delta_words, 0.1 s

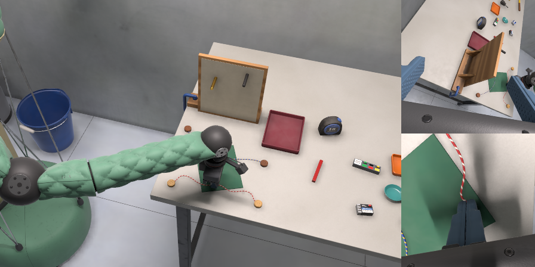R 57 1141 744, 2 100 0, -24 0 -97, 0. L -75 704 1271, 72 62 -30, -12 -32 -94, 110. Camera 1156, 1 77 64, 100 -1 0

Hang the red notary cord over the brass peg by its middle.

R up 8 near 1 tipaway 0 open 1 L right 1 near 1 tipaway 0
